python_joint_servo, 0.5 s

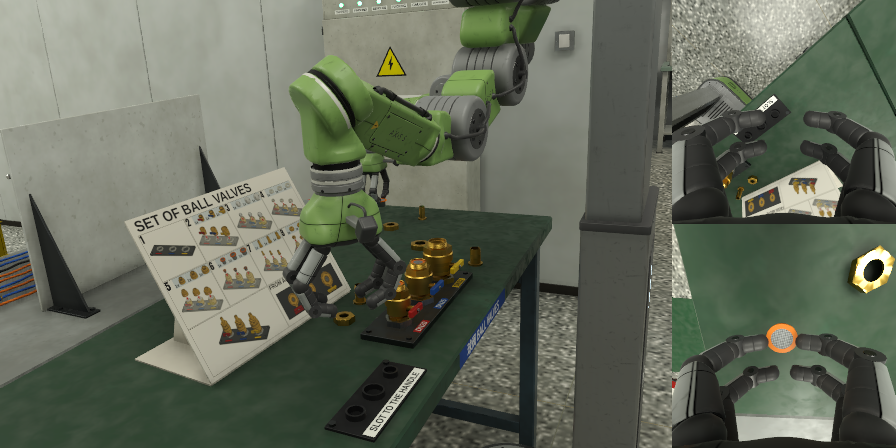R joints 19 29 14 41 149 101 35, 576 -366 49, 0 0 -100, -8 100 0, 26, tips 19 -23 131, 18 19 131, -18 14 129, -18 -13 129. L joints 83 -3 60 55 121 146 -94, 134 641 211, 0 0 -100, 67 74 0, 37, tips 19 27 130, 18 -26 131, -18 -26 130, -18 26 131. Torso joints 847. Base. Camera -209 1253 532, 47 -83 -29, -88 -47 -8
right.servo_j([0.328, 0.505, 0.249, 0.712, 2.594, 1.764, 0.616])
right.gripper.move(0.026)
right.move_thumb(0.019, -0.023, 0.131)
right.move_index(0.018, 0.019, 0.131)
right.move_middle(-0.018, 0.014, 0.129)
right.move_ring(-0.018, -0.013, 0.129)
left.servo_j([1.455, -0.060, 1.049, 0.961, 2.119, 2.552, -1.644])
left.gripper.move(0.037)
left.move_thumb(0.019, 0.027, 0.130)
left.move_index(0.018, -0.026, 0.131)
left.move_middle(-0.018, -0.026, 0.130)
left.move_ring(-0.018, 0.026, 0.131)
torso.move(0.847)
base.move(0.000, 0.000, 0.000)

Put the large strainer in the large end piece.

right.servo_j([0.328, 0.480, 0.296, 0.740, 2.559, 1.837, 0.582])
right.gripper.move(0.012)
right.move_thumb(0.019, -0.018, 0.129)
right.move_index(0.018, 0.014, 0.129)
right.move_middle(-0.018, 0.015, 0.129)
right.move_ring(-0.018, -0.014, 0.129)
left.move_thumb(0.019, 0.026, 0.130)
left.move_index(0.018, -0.027, 0.131)
